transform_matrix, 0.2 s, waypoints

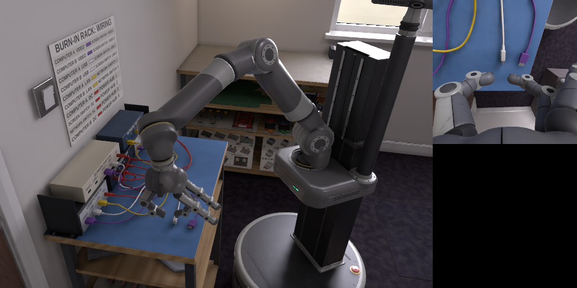R 625 131 56, -9 5 -99, -86 49 10, 24, tips 0 -32 158, 30 125 157, 0 15 160, -30 125 157. Base. Camera 811 855 756, -34 -78 -52, -92 38 3
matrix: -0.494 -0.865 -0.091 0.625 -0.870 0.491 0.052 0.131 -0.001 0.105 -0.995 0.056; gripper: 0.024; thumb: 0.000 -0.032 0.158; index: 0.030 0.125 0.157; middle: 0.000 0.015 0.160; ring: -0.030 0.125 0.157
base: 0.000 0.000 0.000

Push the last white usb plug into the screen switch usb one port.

matrix: -0.495 -0.864 -0.091 0.625 -0.869 0.492 0.052 0.131 0.000 0.105 -0.995 0.056; gripper: 0.013; thumb: 0.000 -0.026 0.158; middle: 0.000 0.010 0.160; ring: -0.030 0.125 0.156
